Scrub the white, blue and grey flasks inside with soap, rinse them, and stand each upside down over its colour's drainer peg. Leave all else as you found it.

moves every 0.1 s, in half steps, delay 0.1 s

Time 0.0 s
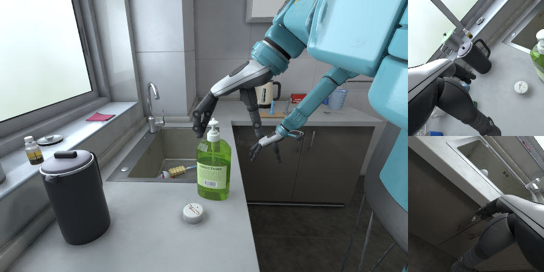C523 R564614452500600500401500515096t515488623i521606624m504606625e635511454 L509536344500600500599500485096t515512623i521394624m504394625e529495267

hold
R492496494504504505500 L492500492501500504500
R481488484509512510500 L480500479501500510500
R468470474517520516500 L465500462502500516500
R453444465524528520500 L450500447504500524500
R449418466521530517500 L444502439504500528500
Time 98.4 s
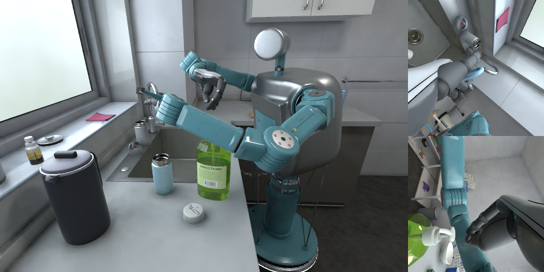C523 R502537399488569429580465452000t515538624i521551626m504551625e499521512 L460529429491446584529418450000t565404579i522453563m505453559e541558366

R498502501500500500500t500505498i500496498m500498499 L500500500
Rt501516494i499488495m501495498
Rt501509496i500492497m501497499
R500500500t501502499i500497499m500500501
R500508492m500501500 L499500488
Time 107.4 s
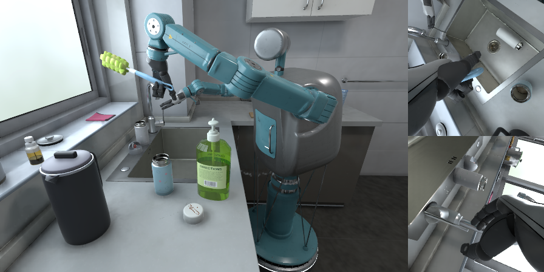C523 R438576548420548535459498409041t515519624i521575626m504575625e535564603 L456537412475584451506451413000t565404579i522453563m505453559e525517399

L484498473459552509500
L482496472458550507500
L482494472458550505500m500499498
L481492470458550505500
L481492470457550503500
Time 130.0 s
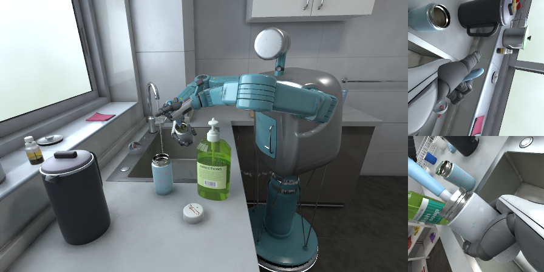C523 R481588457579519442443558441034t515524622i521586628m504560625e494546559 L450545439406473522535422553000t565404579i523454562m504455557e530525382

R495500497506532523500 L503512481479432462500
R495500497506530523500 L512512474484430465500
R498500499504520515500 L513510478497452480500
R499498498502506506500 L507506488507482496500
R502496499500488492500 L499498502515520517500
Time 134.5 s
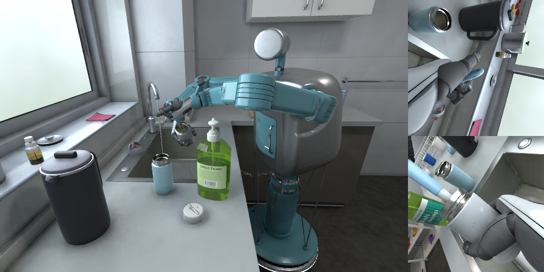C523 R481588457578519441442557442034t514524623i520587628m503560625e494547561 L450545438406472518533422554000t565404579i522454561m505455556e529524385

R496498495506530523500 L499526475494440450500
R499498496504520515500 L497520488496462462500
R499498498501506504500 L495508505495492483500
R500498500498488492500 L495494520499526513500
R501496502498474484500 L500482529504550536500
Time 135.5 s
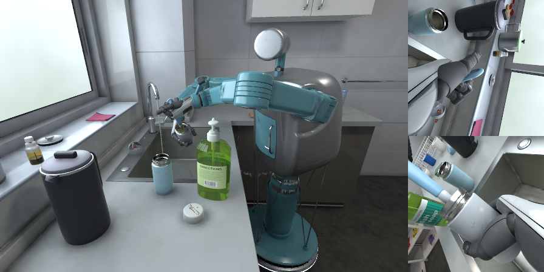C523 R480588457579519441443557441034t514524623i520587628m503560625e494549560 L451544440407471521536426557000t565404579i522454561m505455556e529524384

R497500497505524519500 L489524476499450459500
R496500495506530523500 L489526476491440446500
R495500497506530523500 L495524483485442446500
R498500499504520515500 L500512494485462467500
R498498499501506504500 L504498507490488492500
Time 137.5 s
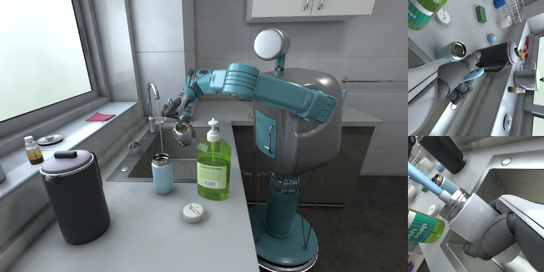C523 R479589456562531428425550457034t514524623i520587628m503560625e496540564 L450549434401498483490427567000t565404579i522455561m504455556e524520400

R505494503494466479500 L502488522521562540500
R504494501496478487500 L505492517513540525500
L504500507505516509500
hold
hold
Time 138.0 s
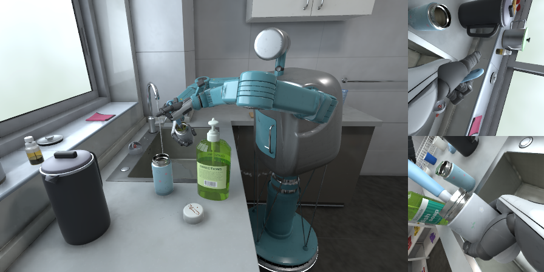C523 R480588457579518442443558441034t514524623i520586628m503560625e494549560 L450545439407471521536422552000t565404579i522455561m504455556e530524382

hold
R500498500
hold
hold
L497502505499502498500
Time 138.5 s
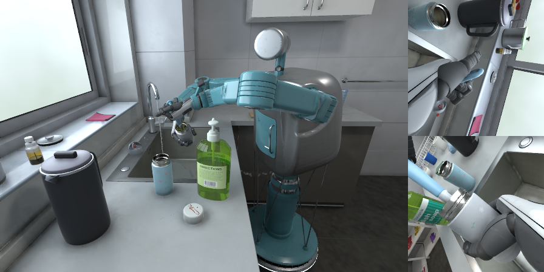C523 R480588457579518442443558441034t514524623i520586628m503560625e494549560 L450545439407471521536422552000t565404579i522455561m504455556e530524382

R501498498501500502500 L493504506495500491500
R499500496503512510500 L493508498487476477500
R497500497505526519500 L494512487480448466500
R496500499506532523500 L503514481479432462500
R495500497506530523500 L512514474486430464500
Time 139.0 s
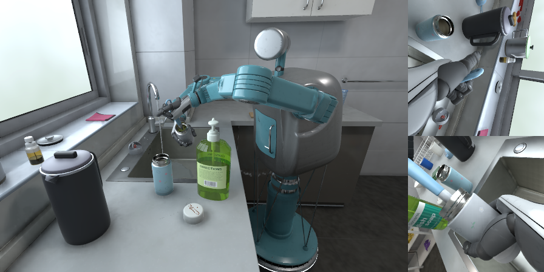C523 R480589456572524435435555448034t514524623i520586628m503560625e495546563 L449547438401486508516424563000t565404579i522455561m504455556e527520390

R497500497504518515500 L513512478496450478500
R499498498501504504500 L507508488507480496500
R502498499500488492500 L499500504515520517500
R502496501497474482500 L495492518517552533500
R504494501494468479500 L495486528515566539500
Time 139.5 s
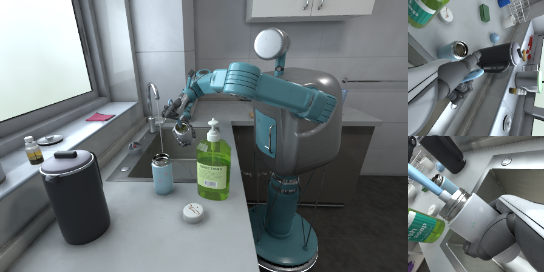C523 R479589456561532427424549458034t514524623i520586628m503560625e496541565 L450550432402500478485425565000t565404579i522455561m504455556e524520399

R505494503494468479500 L498484532510566537500
R503494503496478487500 L503486526501542525500e521504457
R502496499499492496500 L505492511494512508500
R499498498502510508500e503480512 L497486482492474488500
R497500497505522517500 L490474449493448473500
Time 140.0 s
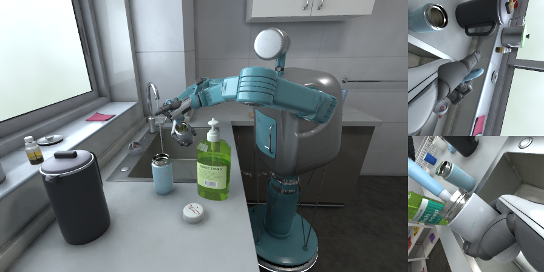C523 R480588457579519441443557441034t514524623i520586628m503560625e494550560 L450545440406475524535424555000t565404579i522455561m504455556e530521384

R498500499504518513500 L489448437496458476500
R501502502 L487422437
L484412434
L483412436
L484414442
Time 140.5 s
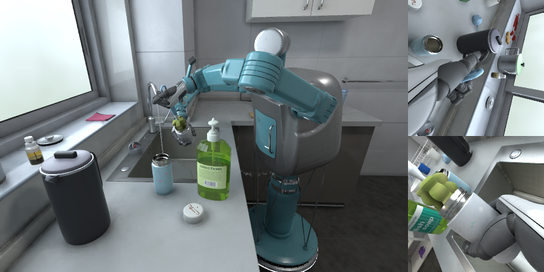C523 R480588456570526434432554449034t515524623i520586628m503560625e495545563 L446531425401488500509423563000t565404579i522455561m504455556e533513385

L488424447
L493454469
Lm501497496
Li501498496
Li500499498m501499498
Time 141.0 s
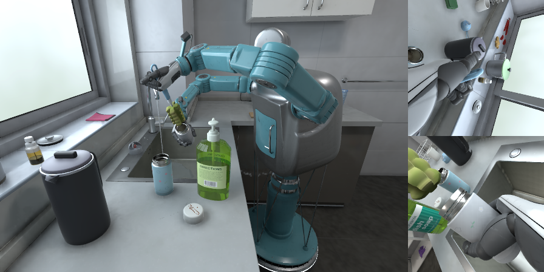C523 R480589456570526434433554449034t515524623i520586628m503560625e495546563 L444516414401489500509423563000t565404579i522455561m504455556e539509380

R498500501500502500500 L501500498i500499497m501498498
R489514507500514500500 L511496480
R475532515499528498500 L524492458i501498494m501496495
R461548525498544499500 L540488433
R451562532497556497500 L549486416
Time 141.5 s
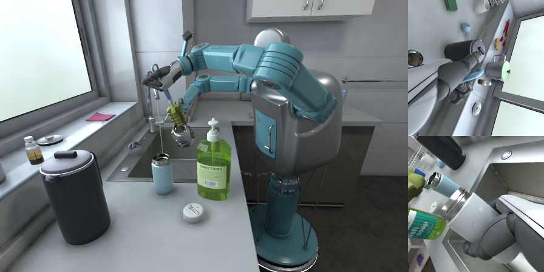C523 R477592458563525427428554456034t515524623i520586628m503560625e496546566 L446515410401488500509423563000t565404579i522455561m505456557e542509377

R446568538497564497500t501529491m502489496 L554484408e573508432
R445570540495566497500 L550484411
R445568542498568499500e491492482 L542488428
R448566543499570498500e489504474 L530492450
R452562544504570499500e491522474 L514494475
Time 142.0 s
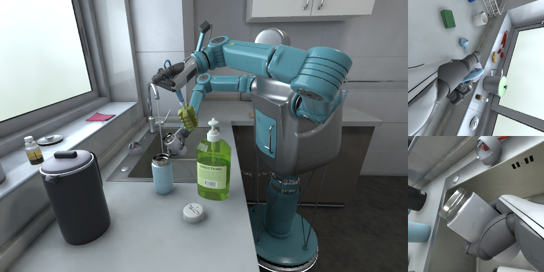C523 R461609466515520403417556499034t515525622i521587628m505561625e497546568 L459512388401488500509423563000t565404579i523455561m505456556e559512360

R459558540506568498500e494546479 L504498493
R463556539510568497500e494554471
R464552537512570497500e490546455
R470544535512570499500
R474544534512568499500
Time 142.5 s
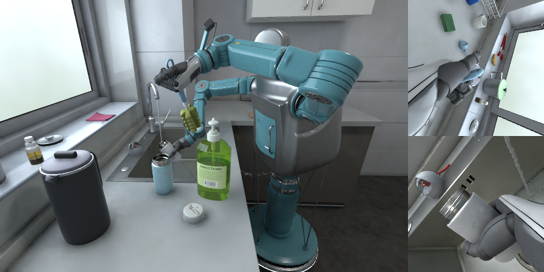C523 R447624478456525414434555551034t515525622i521587628m505561625e495557560 L460511385401489500509423563000t565404579i523455561m505456556e562513358

R477542535514568498500
R483540536513568501500
R494540537513568503500
R500540539514568506500t503528492
R506536544513560509500
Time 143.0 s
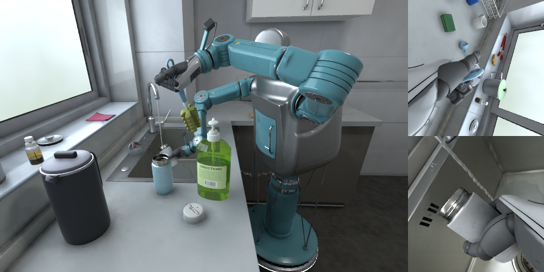C523 R441635489418532453472548583034t514525622i521587628m505561625e494569543 L460511385401489500509423563000t565404579i523455561m505456556e562513358

R506530546509548510500
R486518547506528507500
R463506547503512503500
R454500546
R460498536
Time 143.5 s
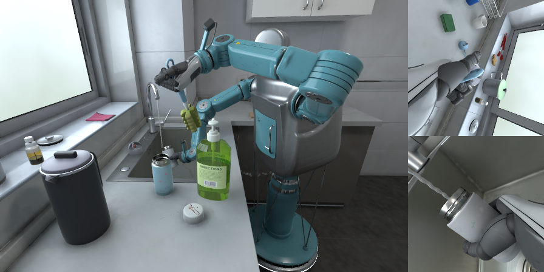C523 R437642504404528494505540592034t515525622i521587628m505561625e498578535 L460511385401489500509423563000t565404579i523455561m505456556e562513358

R477498521t504533488i499483499m500484493
hold
hold
hold
hold
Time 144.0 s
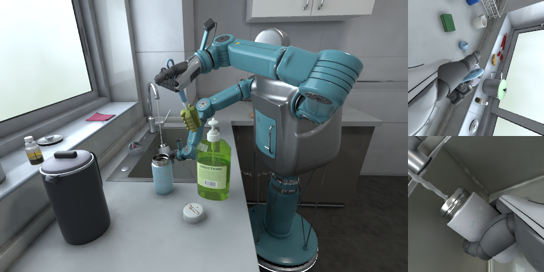C523 R432642509404528494505540592029t517526622i520581627m504560624e497577537 L460511385401488500509423563000t565404579i523455561m505456556e562513358

hold
hold
hold
hold
hold
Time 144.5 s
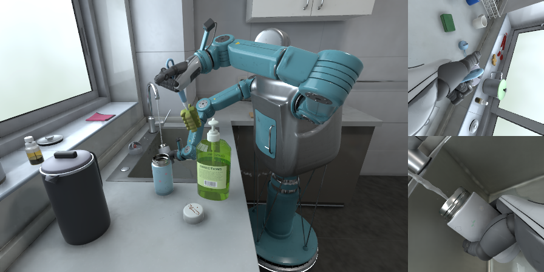C523 R432642509404528494505540592029t517526622i520581627m504560624e497577537 L460511385401488500509423563000t565404579i523455561m505456556e562513358

hold
hold
hold
Rt502531490i500490500m501486495
hold
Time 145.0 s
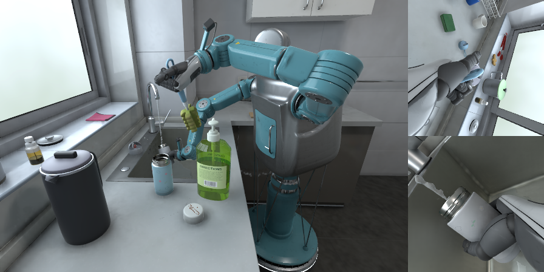C523 R432642509404528494505540592029t517526622i520581627m504560624e497577537 L460511385401488500509423563000t565404579i523455561m505456556e562513358

hold
hold
hold
hold
R501498502
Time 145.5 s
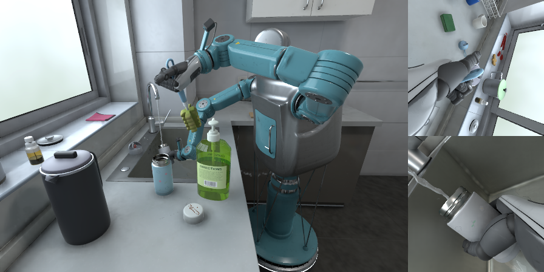C523 R432642509404527494505540592029t517526622i521581627m505560624e497577537 L460511385401488500509423563000t565404579i523455561m505456556e562513358

hold
hold
hold
hold
hold
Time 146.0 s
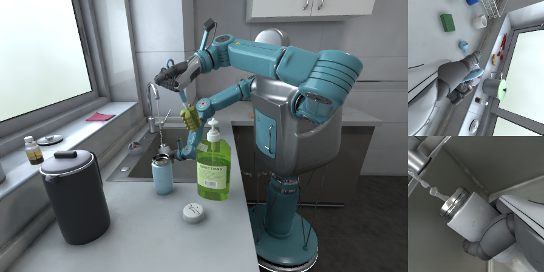C523 R432642509404527494505540592029t517526622i521581627m505560624e497577538 L460511385401488500509423563000t565404579i523455561m505456556e562513358

hold
hold
hold
hold
Rt503533488i500487499m500483494
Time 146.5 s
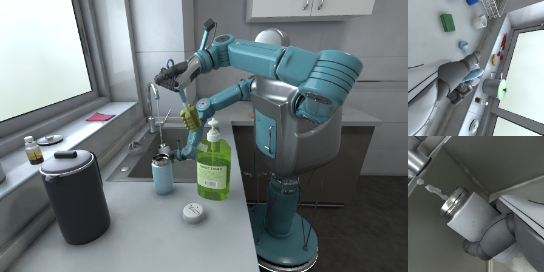C523 R432642509404527494505540592029t517526622i521581627m505560624e497577538 L460511385401488500509423563000t565404579i523455561m505456556e562513358

hold
hold
hold
hold
hold
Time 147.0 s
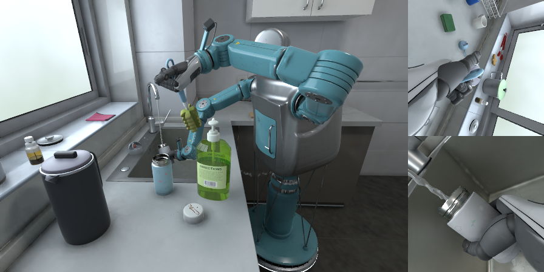C523 R432642509404527494505540592028t517526622i521578627m504560625e497577538 L460511385401488500509423563000t565404579i523455561m505456556e562513358

hold
R505498495
R518498483
R535498468494500500500
R540496458474504505500
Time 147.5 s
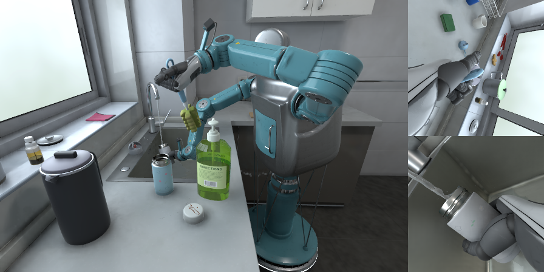C523 R433642508404527494505540592028t517526622i521578627m504560625e497577537 L460511385401488500509423563000t565404579i523455561m505456556e562513358

R537492454451508511500 L502498499
R525488462432514517500t503538486i500485497m501478493
R511484472420516520500e504500536
R502482479418516518500 L500500500
R501480481417516515500
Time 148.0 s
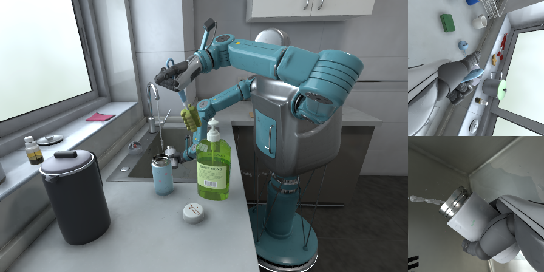C523 R441639498401512493505578562026t518526622i521573625m505560626e498579541 L460511385401488500509423563000t565404579i523455561m505456556e562513358

R499480482416516513500
R499476480416516513500
R499474480416516511500
R499474480415516509500
R499474480415514507500
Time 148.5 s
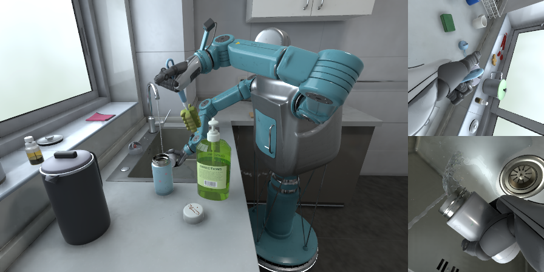C523 R441633493400498505498599490026t519526622i521573625m505560627e502582553 L460511385401488500509423563000t565404579i523455561m505456556e562513358

R498472478416514504500e522518533
R496470476415514501500e520518528
R493468475415514499500e523522523
R492470477420514495500
R493472481428510495500
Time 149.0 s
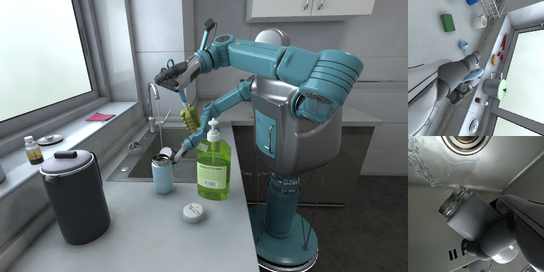C523 R440626487402505520488563423026t519526622i521573625m505560627e508587561 L460511385401489500509423563000t565404579i523455561m505456556e562513358

R494478485443508495500
R495484491460506497500
R498492494479502500500
R502500499498500501500
R503506503517498502500
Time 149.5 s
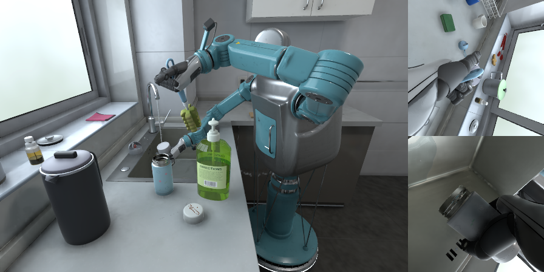C523 R438621484404518521483523404026t519526622i521573625m505560627e513593562 L460511385401488500509423563000t565404579i523455561m505456556e562513358

R504512507532494504500
R506520515553492504500
R508526521568490504500e473470491
R508530521578486504500
R508530523584486502500
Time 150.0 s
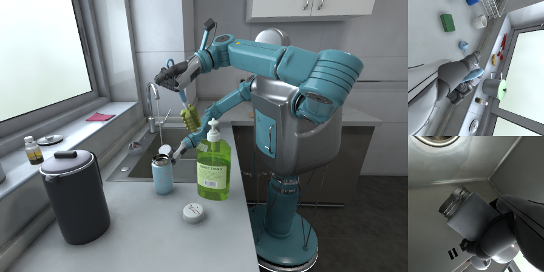C523 R439625486402507520487555418026t519526622i521573625m505560627e509588562 L460511385401488500509423563000t565404579i523455561m505456556e562513358

R506530523585486499500
R504528524586486495500
R502526522585484493500
R500524523585484491500
R501522520584484489500
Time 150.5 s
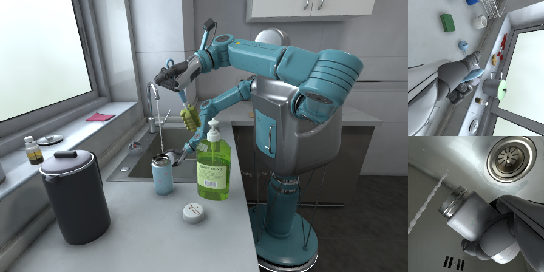C523 R441632492400497508495596472026t519526622i521573625m505560627e503583555 L460511385401488500509423563000t565404579i523455561m505456556e562513358

R501520518584484487500e480480451
R501520518585484485500
R501518518585484483500
R500516521582486482500
R492514525580486482500
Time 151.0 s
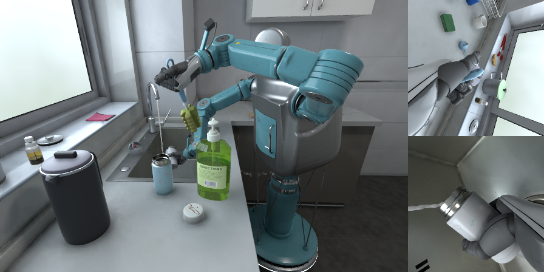C523 R441639497401510492504584555026t519526622i521573625m505560627e499579543 L460511385401488500509423563000t565404579i523455561m505456556e562513358

R478512535572488482500
R466506543558490484500
R460502544532494489500t500539486i499492499m500477491
R464500537
R479500522502500499500
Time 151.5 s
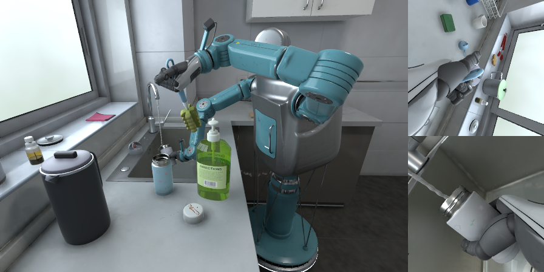C523 R435642506404528493505540591026t519526622i521572625m505560627e498577536 L460511385401489500509423563000t565404579i523455561m505456556e562513358

hold
hold
hold
hold
hold
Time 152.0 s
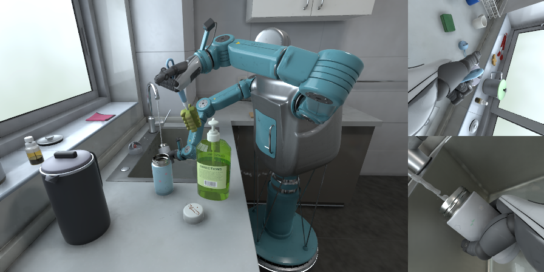C523 R432642509404528493505540592026t519525622i520572624m504560627e497577537 L460511385401488500509423563000t565404579i523455561m505456556e562513358

hold
hold
hold
hold
hold
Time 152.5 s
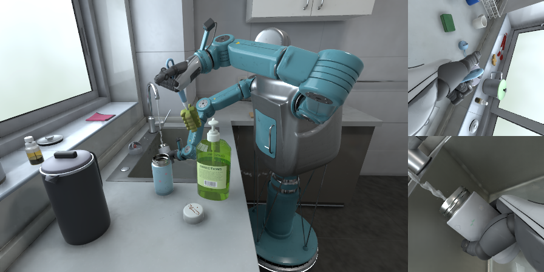C523 R432642509404528493505540592026t519525622i520572624m504560627e497577537 L460511385401488500509423563000t565404579i523455561m505456556e562513358

hold
hold
hold
hold
hold
